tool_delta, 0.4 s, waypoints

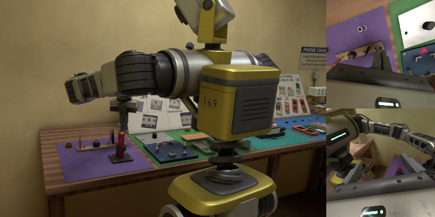R 52 126 1027, -59 23 -78, -81 -8 59, 110. L -154 370 1125, 0 100 0, 100 0 -9, 5. Base. Camera 452, 1 24 97, 100 -5 0

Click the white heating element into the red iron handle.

R500500500 L416513413500500500496 B500500500
